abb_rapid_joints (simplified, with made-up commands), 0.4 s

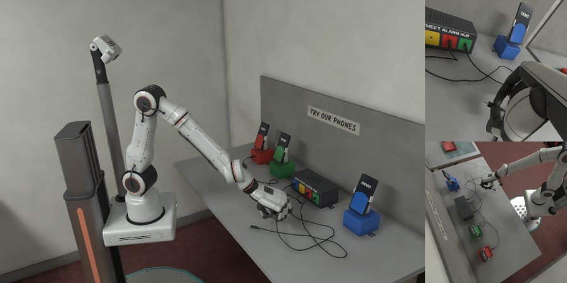R joints 22 10 126 72 13 -78, 606 -137 835, 11 12 -99, 96 -27 7, 0, tips 25 54 154, 26 78 156, 9 64 89, -15 61 79, -31 60 72. Torso joints 419. Base. Camera 348 -1333 1697, 2 92 -38, 100 -5 -7
MoveAbsJ [21.8,10.3,126.0,72.2,13.0,-78.1], v10, fine, tool0;
g_MoveTo 0.0;
Set_thumb [25.2,53.6,154.0];
Set_index [26.1,78.1,156.2];
Set_middle [9.4,64.2,89.1];
Set_ring [-14.7,61.1,79.3];
Set_little [-31.1,59.8,72.2];
Set_torso [418.6];
Set_base [0.0,0.0,0.0];

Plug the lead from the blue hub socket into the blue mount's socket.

MoveAbsJ [18.2,14.3,119.7,90.5,-4.7,-68.1], v200, fine, tool0;
Set_thumb [27.1,71.9,144.1];
Set_index [30.2,59.9,145.3];
Set_middle [9.4,64.2,89.0];
Set_ring [-15.0,61.6,78.5];
Set_little [-30.4,59.7,72.3];
Set_base [0.1,0.0,0.0];
